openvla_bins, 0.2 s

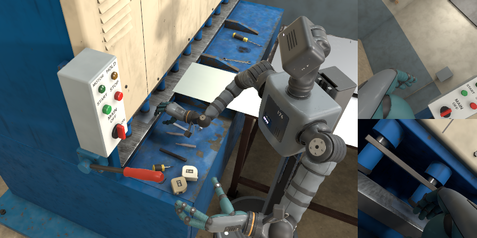R -87 -7 1574, -64 26 72, -63 -72 -30, 39, tips 15 16 125, 21 73 125, 4 68 124, -13 78 122, -28 80 109. L 48 190 854, -60 -64 47, 79 -44 42, 96, tips 15 12 123, 21 -106 124, 4 -106 125, -13 -107 122, -28 -104 102. Camera 1200, 1 -70 -72

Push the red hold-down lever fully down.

147 133 98 128 125 125 184 128 120 128 128 139 128 128 141 129 128 136 128 129 134 127 129 128 128 128 128 128 255 128 128 128 128 128 128 128 128 128 128 128 128 128 128 128
